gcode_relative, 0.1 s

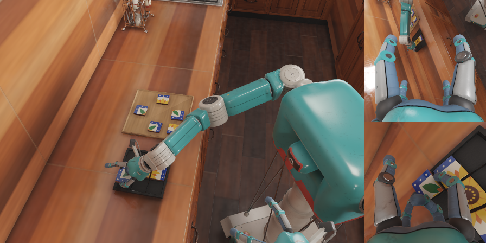R 719 -154 61, 59 -29 -75, -67 34 -66, 46, tips 0 -76 122, 31 0 125, 0 -17 79, -30 0 125. L 444 267 376, 14 -73 -67, -92 16 -37, 126, tips 0 73 123, 73 0 123, 0 -73 123, -73 0 123. Base. Camera 687 465 1076, -18 -61 -77, -96 28 0

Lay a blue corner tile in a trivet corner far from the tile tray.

T1 G91 G1 X1.1 Y3.7 Z-4.2 A0.0 B0.0 C0.0 S46.0
